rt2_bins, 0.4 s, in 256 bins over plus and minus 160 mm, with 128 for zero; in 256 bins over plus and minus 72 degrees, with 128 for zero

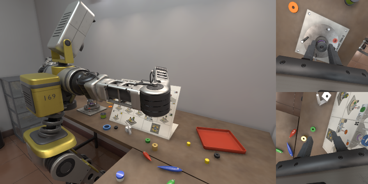R 298 -357 147, -10 14 -98, 83 56 0, 54. L 301 194 86, 5 -20 -98, -97 -24 0, 35. Base. Camera -273 -723 453, 75 60 -28, 63 -78 1

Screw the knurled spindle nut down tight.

0 128 128 128 128 128 128 129 128 129 127 146 133 138 175 128 128 128
